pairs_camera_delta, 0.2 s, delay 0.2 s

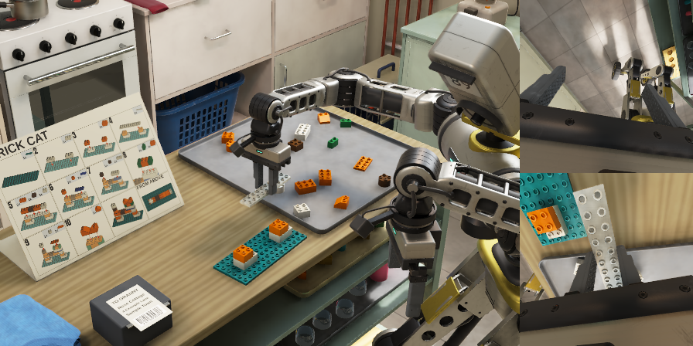R 14 32 1849, 1 85 52, -78 -32 53, 30. L 230 178 1238, 0 85 52, -9 -52 85, 110. Base. Camera 1081, 0 -85 -52

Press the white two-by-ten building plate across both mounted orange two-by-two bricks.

R: position x=-9 y=+49 z=-83 rotation rx=-0.1 ry=+0.4 rz=+0.3 grip=-30 | L: position x=+0 y=+0 z=+0 rotation rx=+0.0 ry=-0.1 rz=+0.0 | base forward=+0 left=+0 turn_left=+0.0
